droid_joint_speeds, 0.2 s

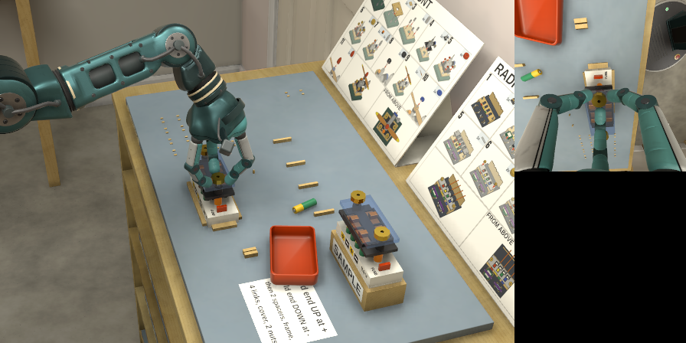R joints 16 19 82 -28 -73 -133, 505 -169 940, 0 1 -100, -48 88 1, 25, tips 0 -22 152, 18 10 151, -17 10 151. Torso joints 835. Base. Camera -174 -954 1737, 56 57 -61, 72 -69 2

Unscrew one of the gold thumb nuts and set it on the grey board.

[-0.15, 0.43, -0.67, -0.65, -1.07, 1.97, 0.82, 0.000, -0.006, 0.000, 0.006, 0.000, 0.000, 0.000, 0.000, 0.000, 0.000, 0.000, 0.000, 0.00]
